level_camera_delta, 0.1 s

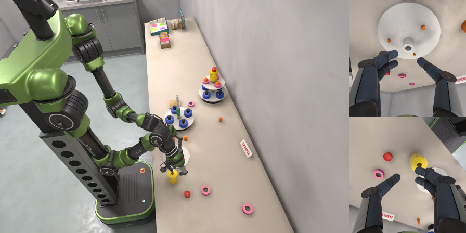R -57 900 484, 0 100 2, -78 -2 62, 31, tips 0 -24 145, 12 24 146, -12 23 146. L -68 975 651, 26 91 -32, 78 0 62, 40, tips 0 29 145, 12 -28 147, -12 -28 146. Base. Camera 1044, -5 73 68, 100 7 0

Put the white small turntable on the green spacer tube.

R500512496498502500499t500500500i500500500m500500500 L500502501500500500501t500500500i500500500m500500501 B500500500
